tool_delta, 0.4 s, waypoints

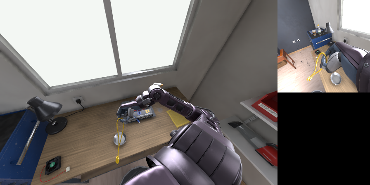R -78 396 195, -35 64 -69, -89 1 46, 0, tips 14 36 91, 16 43 92, 6 38 53, -8 36 47, -18 35 43. Base. Head -39 46. Camera 834, 0 72 69, 100 0 0

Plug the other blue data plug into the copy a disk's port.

R527499522514506488501t504518488i504484487r500500500l501499501 B500500500
